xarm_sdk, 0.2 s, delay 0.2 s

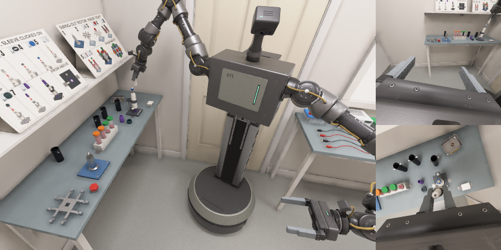R 156 -701 284, 14 -40 -91, -95 -31 0, 22. L 511 350 230, 31 -93 -20, -94 -27 -20, 110. Base. Camera 972 235 828, -67 -42 -61, -55 83 4
right.set_servo_cartesian([156.0, -701.2, 283.7, -179.8, -25.0, -71.9])
right.set_gripper_position(173)
left.set_servo_cartesian([510.9, 350.0, 229.9, -134.2, -73.4, -118.7])
left.set_gripper_position(850)
base.move(0.0, 0.0, 0.0)

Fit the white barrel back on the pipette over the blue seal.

right.set_servo_cartesian([157.3, -705.1, 281.2, -180.1, -27.1, -71.7])
right.set_gripper_position(9)
left.set_servo_cartesian([511.1, 349.8, 229.9, -134.2, -73.4, -118.6])
